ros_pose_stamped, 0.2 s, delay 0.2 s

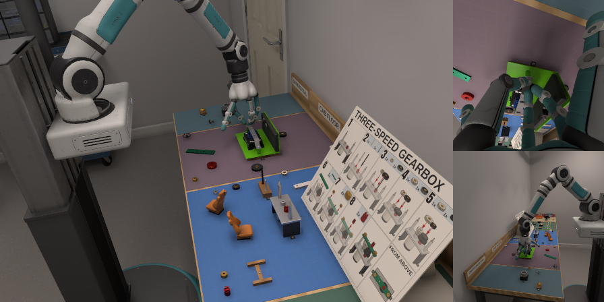R 550 195 65, 5 -19 -98, 78 -61 16, 11, tips 0 -14 147, 112 -36 129, 8 11 147, -8 11 147, -112 -37 129. Base. Camera 313 -1048 709, 10 85 -52, 98 -18 -11
pose: {position: {x: 0.5496, y: 0.1949, z: 0.0654}, orientation: {x: 0.898, y: 0.430, z: -0.017, w: 0.095}}
gripper: {position: 0.0111}
thumb: {thumb_x: 0.0000, thumb_y: -0.0140, thumb_z: 0.1467}
index: {index_x: 0.1123, index_y: -0.0365, index_z: 0.1294}
middle: {middle_x: 0.0078, middle_y: 0.0108, middle_z: 0.1469}
ring: {ring_x: -0.0079, ring_y: 0.0107, ring_z: 0.1468}
little: {little_x: -0.1123, little_y: -0.0366, little_z: 0.1295}
base: {forward: 0.0000, left: 0.0000, turn_left: 0.000}

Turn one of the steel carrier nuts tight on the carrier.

pose: {position: {x: 0.5501, y: 0.1949, z: 0.0655}, orientation: {x: 0.633, y: 0.768, z: -0.053, w: 0.078}}
gripper: {position: 0.0116}
thumb: {thumb_x: 0.0000, thumb_y: -0.0145, thumb_z: 0.1468}
index: {index_x: 0.1127, index_y: -0.0362, index_z: 0.1293}
middle: {middle_x: 0.0071, middle_y: 0.0104, middle_z: 0.1463}
ring: {ring_x: -0.0083, ring_y: 0.0109, ring_z: 0.1470}
little: {little_x: -0.1124, little_y: -0.0368, little_z: 0.1294}
base: {forward: -0.0001, left: 0.0000, turn_left: 0.000}
